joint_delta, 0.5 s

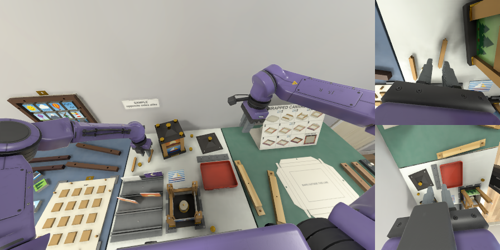R joints 143 62 47 113 79 106 -80, 449 -289 303, 0 0 -100, -100 3 0, 22. L joints 110 28 39 93 -53 -58 -128, 518 187 55, 0 0 -100, -22 -98 0, 27. Torso joints 786. Base. Camera 128 -9 700, 67 -8 -74, -11 -99 0

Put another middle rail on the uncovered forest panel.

R500500500501500500500500 L432450511413507518486500 B500500500
